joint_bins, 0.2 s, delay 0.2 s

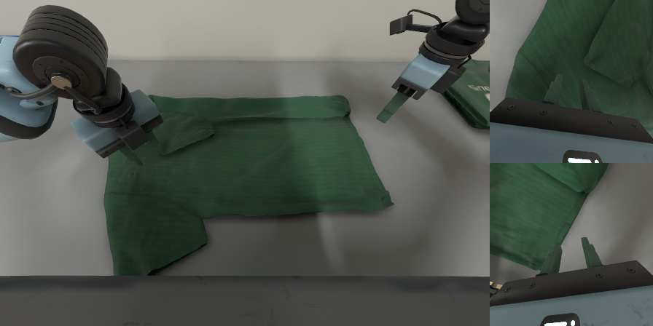R joints 118 53 -68 98 88 -106 1, 542 -315 112, 4 2 -100, 68 -73 2, 39. L joints 119 48 -76 123 -93 102 -61, 452 204 76, 10 4 -99, 70 -71 4, 34. Torso joints 301. Base. Head 0 56. Camera 217 0 389, 56 0 -83, 0 -100 0

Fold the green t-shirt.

127 127 128 128 128 127 112 89 128 128 130 131 132 131 157 78 128 128 128 128 128 128
